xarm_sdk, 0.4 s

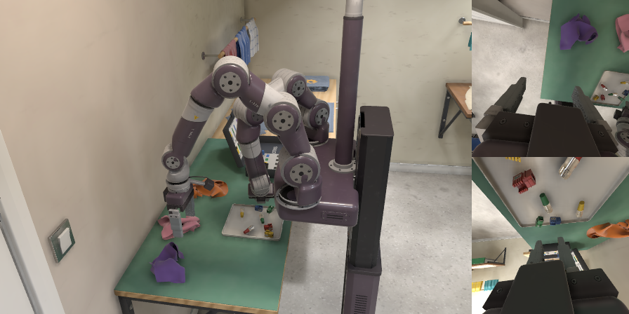R 241 -163 111, 10 -65 -75, 98 17 -1, 30. L 391 269 291, 0 0 -100, 0 -100 0, 94. Base. Camera -45 1204 1040, 24 -85 -47, -97 -24 -6
right.set_servo_cartesian([241.4, -163.4, 111.2, -179.0, 41.1, 100.6])
right.set_gripper_position(274)
left.set_servo_cartesian([390.8, 269.0, 290.9, 180.0, 0.1, 0.0])
left.set_gripper_position(850)
base.move(0.0, 0.0, 0.0)

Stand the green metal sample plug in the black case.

right.set_servo_cartesian([239.3, -148.3, 66.6, -179.0, 43.1, 108.2])
left.set_servo_cartesian([390.6, 269.3, 290.8, 180.0, 0.1, 0.0])
